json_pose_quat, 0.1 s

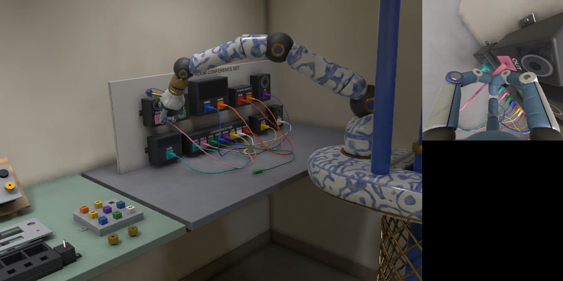R 695 346 200, 59 -4 -81, 35 -89 30, 0, tips 0 -9 134, 4 3 130, -8 6 134. Base. Camera -556 1262 526, 71 -65 -26, -69 -73 -5
{"arm": {"position": [0.695, 0.346, 0.200], "rotation": [0.090, 0.925, 0.217, 0.298], "gripper": 0.000, "thumb": [0.000, -0.009, 0.134], "index": [0.004, 0.003, 0.130], "middle": [-0.008, 0.006, 0.134]}, "base": [0.000, 0.000, 0.000]}

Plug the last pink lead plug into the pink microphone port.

{"arm": {"position": [0.700, 0.346, 0.200], "rotation": [0.090, 0.925, 0.216, 0.299], "gripper": 0.004, "thumb": [0.000, 0.006, 0.122], "index": [-0.010, -0.006, 0.117], "middle": [0.011, -0.006, 0.116]}}
